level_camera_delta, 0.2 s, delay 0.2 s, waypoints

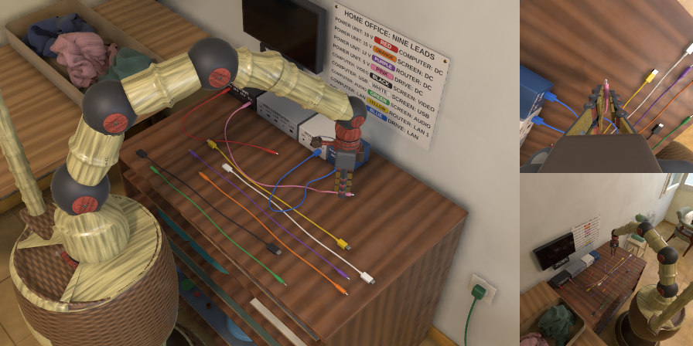R 201 1272 1184, -1 100 -1, -18 -2 -98, 9. Base. Camera 2063, -2 71 70, 100 2 0

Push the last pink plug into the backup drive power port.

R460502571501442501496 B500501500
